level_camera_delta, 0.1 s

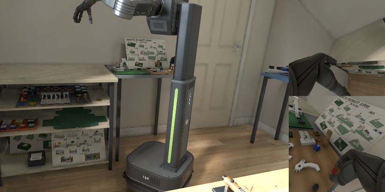R 290 361 2226, -16 97 -16, -76 -2 65, 13, tips 13 22 104, 13 57 105, 5 37 62, -8 34 55, -18 33 50. L -343 9 1435, 0 100 0, 87 0 -50, 81, tips 13 10 103, 18 -89 104, 3 -90 105, -11 -90 102, -24 -88 86. Base. Camera 1205, 2 29 96, 100 -6 0

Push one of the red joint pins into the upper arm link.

R500500500500500500501t500499500i500500499m499500500r499500500l500500500 L500500500500500500500 B500500500
